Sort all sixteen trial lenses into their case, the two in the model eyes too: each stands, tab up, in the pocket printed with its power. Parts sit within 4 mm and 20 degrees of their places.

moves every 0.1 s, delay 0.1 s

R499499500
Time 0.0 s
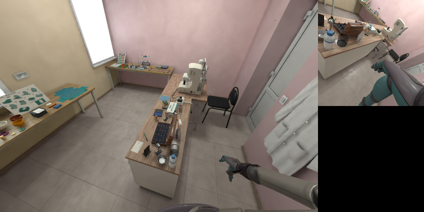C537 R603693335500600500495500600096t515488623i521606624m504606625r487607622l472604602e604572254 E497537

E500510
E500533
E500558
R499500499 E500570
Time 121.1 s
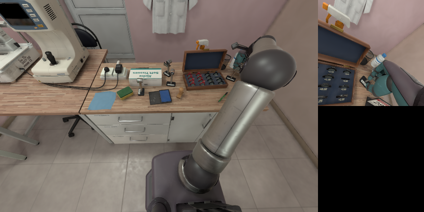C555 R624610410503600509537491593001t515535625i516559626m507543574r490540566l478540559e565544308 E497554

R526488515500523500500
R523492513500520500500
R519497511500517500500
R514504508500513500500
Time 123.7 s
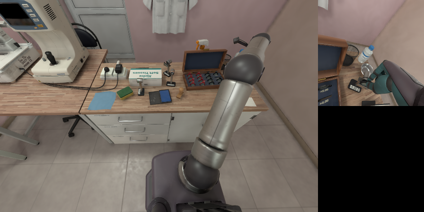C555 R637614417504600508565491575000t515539625i517553626m507543574r490540566l479539560e564555321 E497554

Rt501508498m500500497l501500497
Rt501507498m500500497r500500497
Rm500500497r500500497l501501497
R500497499m500500497r500500497
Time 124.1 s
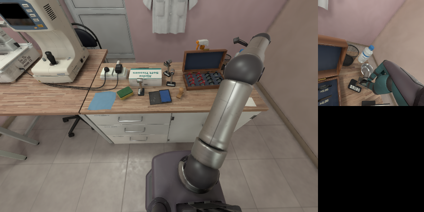C555 R637615417504600508565491575000t515540625i516553626m507544570r490540563l479539557e564555321 E497554

R500496499
R500493499m500500497r500501498l500501499
R499491499
R499487499
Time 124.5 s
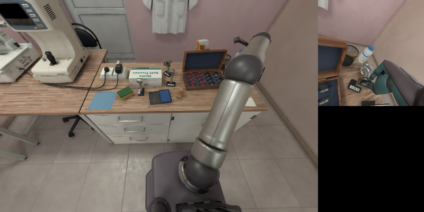C555 R637613417503600508565492575000t515540625i516552626m507544567r490541560l479540554e564555321 E497554

R499483499
R496477499500498500500
R492474499500494500500
R483479500500488500500
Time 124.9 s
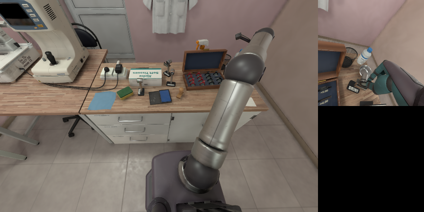C555 R636608417503600508565492576000t515540625i516552626m507544566r490541559l479541554e564554321 E497554

R475489500500482499500
R469501501500477499500
R466509501500475499500
R466514501500475499500
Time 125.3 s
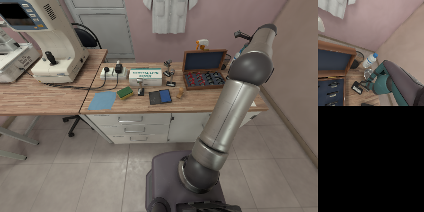C555 R629605418503600509548491587000t515540625i516552626m507544566r490541559l479541554e565551317 E497554

R466518501500475499500
R467523501500475499500
R469528501500476499500
R473533501500480499500
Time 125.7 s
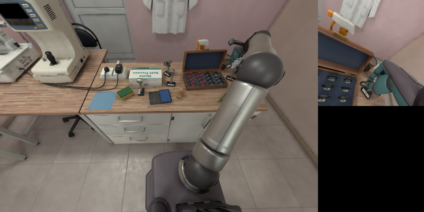C555 R619610418502600509525491596000t515540625i516552626m507544566r490541559l479541554e567549313 E497554

R477536501500484499500
R484535500500489499500e507507504
R491532499
R496523499500497500500
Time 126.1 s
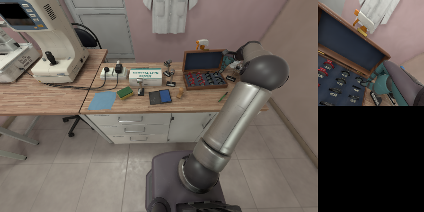C555 R611622419501600509505491599000t515540625i516552626m507544566r490541559l479541554e571550312 E497554

R499516499
hold
hold
hold
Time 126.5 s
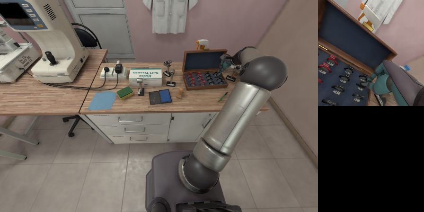C555 R610628419501600509503491600000t515540625i516552626m507544566r490541559l479541554e572551313 E497554

hold
R499501499
R499503499501501501500
R499505499
R500507499
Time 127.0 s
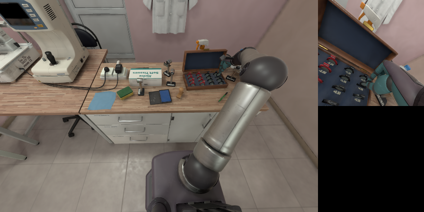C555 R610629419501600509503491600000t515540625i516552626m507544566r490541559l479541554e572552313 E497554

R499510499
R499513499
R499513499
R500511499
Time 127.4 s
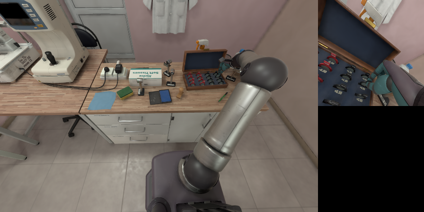C555 R610632419500600509504491599000t515540625i516552626m507544566r490541559l479541554e573552313 E497554

R500507499
Rt502507498i501494498r499501499l500500499
R500501499
hold
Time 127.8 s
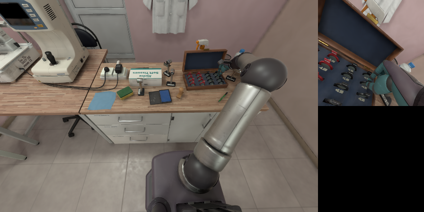C555 R610635419500600509504491599000t515540625i516553626m507544566r490541559l479541554e574553314 E497554

hold
Rt501504499i501497499
Rt500499500i500499500
Rt500498500i500502500
Rt500495500i499504500
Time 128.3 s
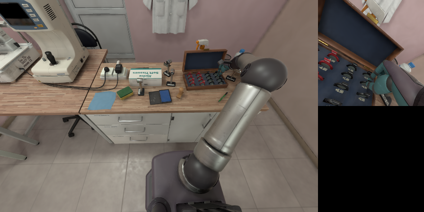C555 R610635419500600509504491599000t515540625i517554626m507544566r490542559l478541553e574553314 E497554

Rt500495500i499508500m500500502r500500502l500500502
Rt500495500i498511500m500500505r500499504l500499504
Rt500499500i499507500m500500506r500499505
Ri500501498m500500505r500499505l501499503
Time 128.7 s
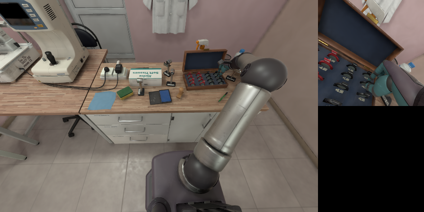C555 R610635419500600509504491599002t515534625i516558627m507543568r490541561l478540555e574553314 E497554

Rl501499503
Rm500500502l500500502
R499496499l500500501
R499490499
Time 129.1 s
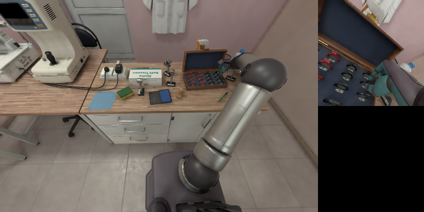C555 R610635419500600509504491599002t515534625i516559625m507543573r490540565l479539559e574553314 E497554

R500479499
R501465498
R502451495499499500500
R505439491498498500500
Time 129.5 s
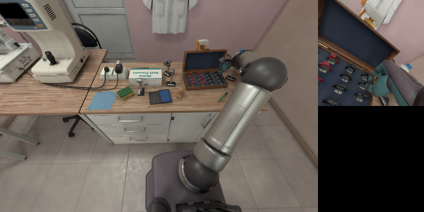C555 R610630419500600509504491599002t515534625i516559625m507543574r490540566l478539559e573552313 E497554

R509434486497497500500
R513434480497496500500
R517441476496495500500
R519450473496494500500
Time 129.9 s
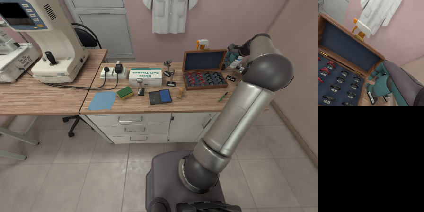C555 R613611415500600507501493600002t515534625i516559625m507543574r490540566l478539559e571548309 E497554

R519462473495494500500
R517473475496494500500
R514484479497495500500
R510493485498497500500
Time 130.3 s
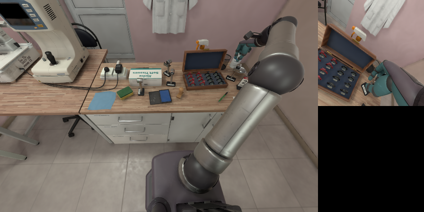C555 R619597407500600502495498600002t515534625i516559625m507543574r490540566l478539559e573547306 E497554

R506499491498498500500
hold
hold
hold
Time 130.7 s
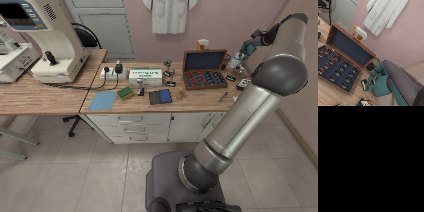C555 R622595403500600500491500600002t515534625i516559625m507543574r490540566l478539559e575547305 E497554

hold
hold
hold
hold
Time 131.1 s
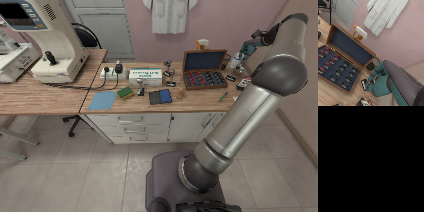C555 R622595403500600500491500600002t515534625i516559625m507543574r490540566l478539559e575547306 E497554

hold
hold
hold
hold
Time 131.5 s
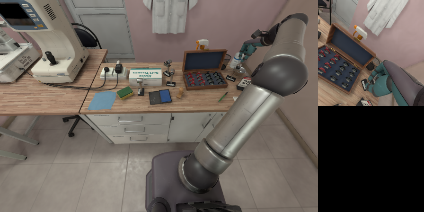C555 R622595403500600500491500600002t515534625i516559625m507543574r490540566l478539559e575547306 E497554

done
